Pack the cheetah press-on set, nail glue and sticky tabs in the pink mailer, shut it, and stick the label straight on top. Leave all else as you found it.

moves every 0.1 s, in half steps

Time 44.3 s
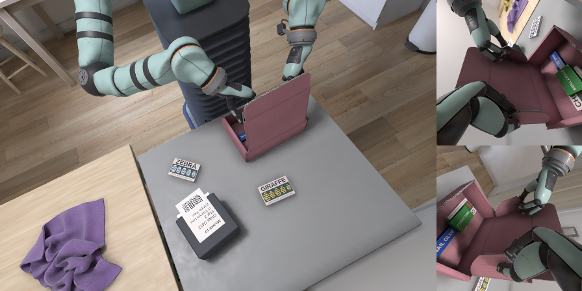C563 R499636335509589455599496512001t513530604i518541604m504547603e404618364 L535636352534589470556506583000t510470604i517461603m504455604e581599439

hold
R496504513490500493500 L491502508492500494500
R491510523480500489500 L487508518480500489500t506488496
R487516530472500486500 L484512527473500484500
R486520531468500484500 L483516528470498484500
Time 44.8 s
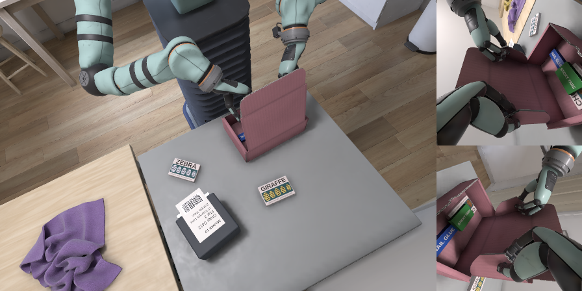C563 R497638338515581443599491513001t513530604i518541604m504547603e399624369 L533637355541582459556512582000t511470604i517460603m504454604e581604443

R486524531466500483500 L483520528468498484500
R487528530466500483500 L483522528466500483500
R487530527465498481500 L484526527465500481500
R489532525465498481500 L484528524465500481500
R489532523466498483500 L486528523468500481500e479546538
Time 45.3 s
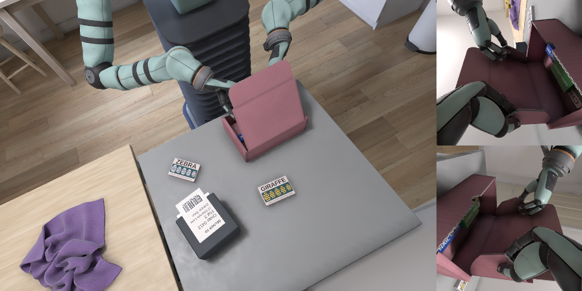C563 R494644344527556421596479518001t512530604i518541604m504547603e390637387 L530643361552558437560528575000t511470604i517460603m504454604e576621455

R490532518468496487500 L489528520470502481500t507488496i499506497m500499501
R487532513469492494500 L491526517476508479500
R486530511472488500500 L493524516482512476500
R483526508475484506500 L497520511489514474500
R484520504479484510500 L499516510494514477500m500502499
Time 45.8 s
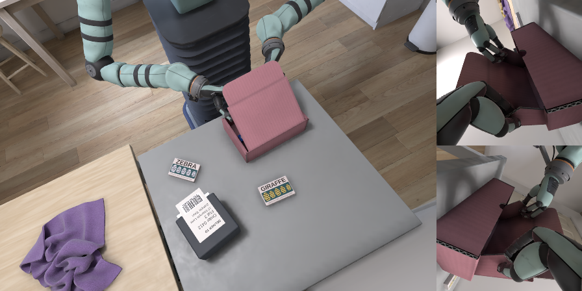C563 R491651347537532412593481532001t512531604i518541604m504547603e383641399 L528649365555532423572529564001t512470604i516460603m504454605e574625462

R489512503487490507500t503510497i499492497 L499508507499508487500
Lt505490497i501505498m500501499
R500500503 Lt505488496
Li500506497
Rt502509497i500494497m500499500
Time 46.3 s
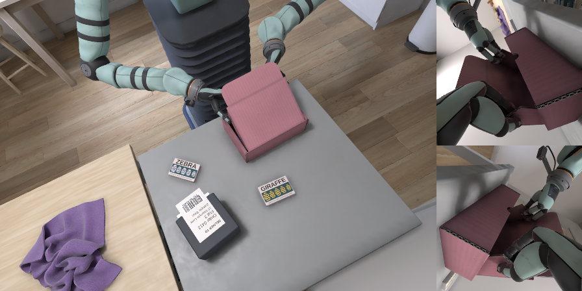C563 R490653347540528412592486537001t512530604i517541604m504547603e381639398 L528650366554529421575525561000t513470604i518460604m504455604e575624462

R499498501500498503500t501503499i500498499m500499500 Lm500501500
R497498500497496506500t500499500i500501500m500501500
R496498499496496507500t500499500i500502500m500502500 Lt504489496
R496496499497494506500t500499500i500502500m500503500
R496496499497494506500t501498500i500503500m500504500
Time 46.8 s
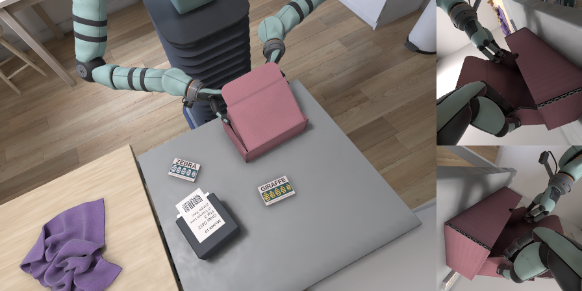C563 R489653347541528413591491540005t512528604i518542604m504548603e380636394 L528650366554529421575525561000t512470604i517460603m504455604e575624462

R496496499497496506500t501495500i500508501m500507501
R496496501497496506500t501494500i500511501
R494494506497496506500i500510501
R490492513499496504500t500499500m500502501
R483490520499496504500
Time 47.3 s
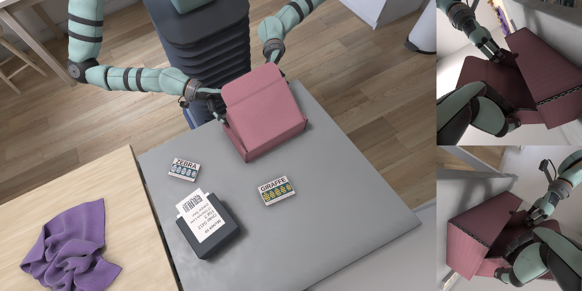C563 R487652348543528414590497544020t512522604i518554605m504555604e377632390 L528650366554529421575525561000t512470604i517460603m504455604e575624462

R479484532497494506500 Lm500502498
R472480537497494508500t500498500i500503500m500503500
R453480515513506507500t500492500i500509500m500508500
R438482486530518504500t500487500i500514500m500513500
R434482464542528503500t500483500i500517500m500516500
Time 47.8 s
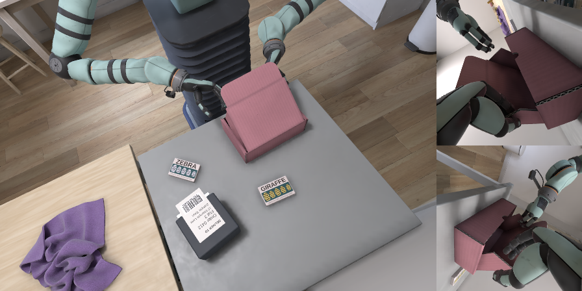C563 R477648351539539416591498541034t512516605i518563606m504563605e367624389 L528650366554529421575525561000t512470604i517460603m503454603e575624462

R444482452551534503500t500482500i500517500m500518500
R473480448558538502500t500484500i500515500m500516500
R504480448559540500500
R521480451558540502500
R527478453559538503500
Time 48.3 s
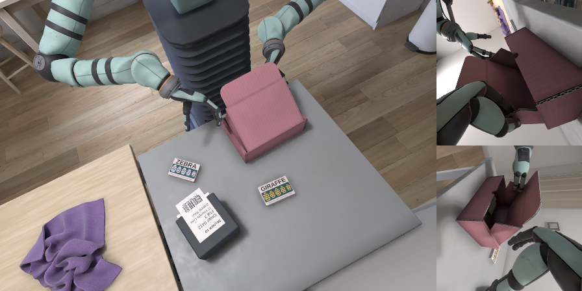C563 R471645338511579439599488502076t512495605i518584606m504583605e371615376 L528650366554529421575525561000t512470604i517460603m503454603e575624462

R529478455559538503500
R529480452561540502500
R529480452561540502500
R529482455561540502500
R537486463561540502500
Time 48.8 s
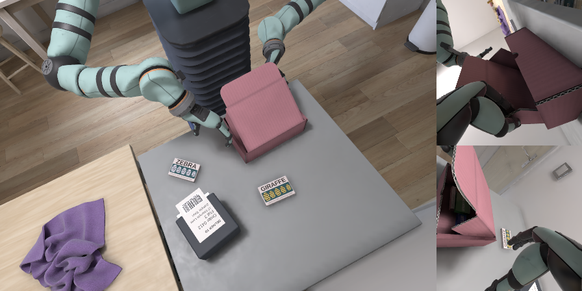C563 R478642326495600492592502461076t512495605i518584606m504584605e390607361 L528650366554529421575525561000t512470604i517460603m503454603e575624462

R545492475561540502500
R555500488558540502500
R564506499558540502500
R571512512559540500500
R575516519558540502500
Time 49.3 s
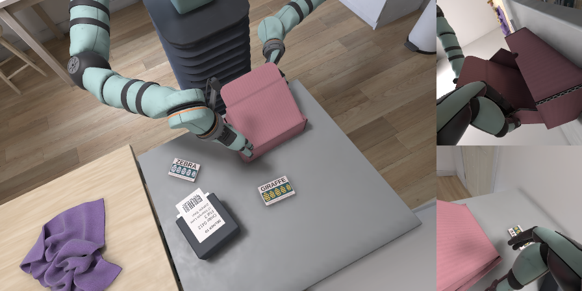C563 R494643325501587550572534440076t512495605i518584606m504584605e414602355 L528650366554529421575525561000t512469604i517460603m503454603e575624462

R576516520558540502500
R572518522555538502500
R561522524541530502500 L500498500
R547526527525520500500 Lt506490497m500503499
R531530531511510500500
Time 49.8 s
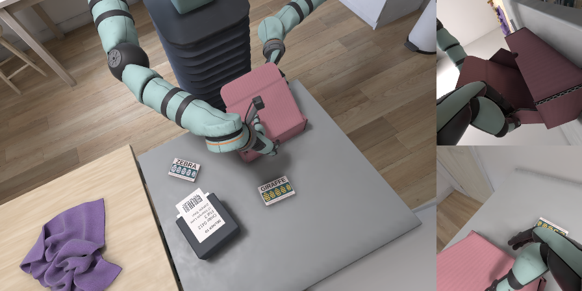C563 R513648332519557580553563443076t512495605i518584606m504584605e435602358 L528650366554529421575525561000t512469604i517460603m503454603e575624462

R520532531503504500500 L499498501499500499500t504493498i500505498m500502499
R510526524 L500498503500502497500t501497499i500502499m500501499
R500518514 L501500501501504496500t500501500i500499500m500499500
R497508506 L501500501503506494500i500499500m500499500
L501498504503506494500t501502500i500498500m500498500
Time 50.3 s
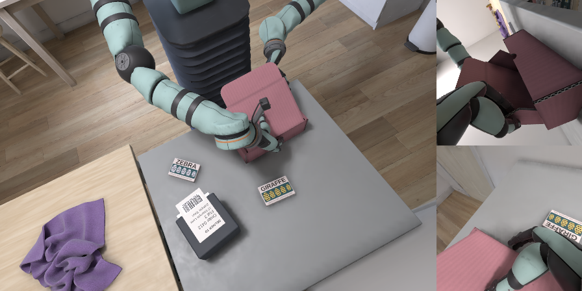C563 R516654337520556580552564443077t513494605i518584606m504584605e436606360 L528651366553528420578522559003t511471604i517458604m503453604e576623462

R497498503 L501498504503504494500t501502500i500498500m500497500
R497498503 L500498503504504493500t500506500i500492500m500494500
Rt499502500 L499498504504506493500t500504500i500488501m500494501
L499498507503508492500t501504500m500495501
L497498517506510486500i501494501m500497501
